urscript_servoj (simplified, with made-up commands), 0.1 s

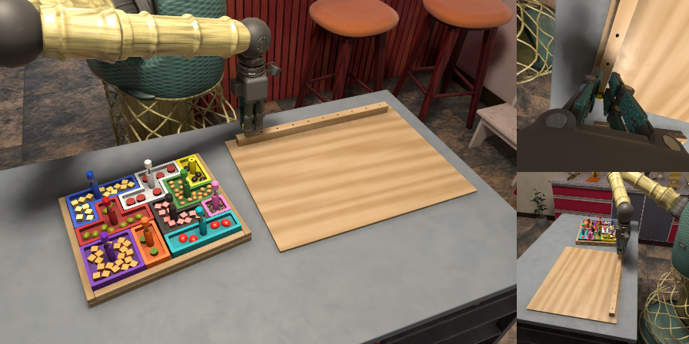R joints 121 47 62 136 -78 -73 17, 503 -129 73, 0 0 -100, 91 -42 0, 14. Torso joints 559. Base. Camera 1127 -778 748, -49 53 -69, 73 69 2
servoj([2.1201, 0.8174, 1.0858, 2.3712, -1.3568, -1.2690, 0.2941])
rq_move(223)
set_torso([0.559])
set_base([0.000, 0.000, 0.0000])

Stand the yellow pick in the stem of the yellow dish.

servoj([2.1246, 0.8184, 1.0877, 2.3706, -1.3510, -1.2715, 0.2916])
rq_move(241)
set_base([0.000, 0.000, 0.0003])
